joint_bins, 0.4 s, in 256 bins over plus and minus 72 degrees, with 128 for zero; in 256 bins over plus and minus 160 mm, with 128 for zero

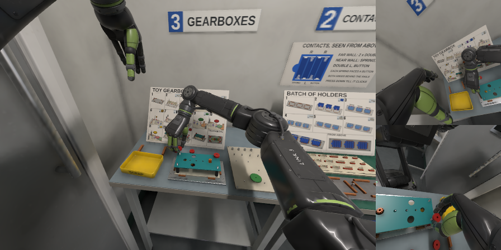R joints 97 35 -89 59 129 -97 -86, 525 -198 80, -2 -2 -100, -42 91 -1, 17, tips 15 32 124, 24 63 125, 6 64 125, -10 43 56, -22 42 51. L joints 128 -8 -71 38 86 -95 30, 516 -79 388, -1 0 -100, -94 33 1, 96, tips 15 12 123, 21 -106 124, 4 -106 125, -13 -107 122, -28 -104 102. Torso joints 258. Base. Camera 105 -40 444, 79 -37 -50, -42 -91 0

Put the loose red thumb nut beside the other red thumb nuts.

133 145 123 151 120 163 180 7 128 126 129 128 129 128 128 129 128 128 128 128 128 128 128 128 128 128 128 128 128 128 255 128 128 128 128 128 128 128 128 128 128 128 128 128 128 128 128 128 128 128
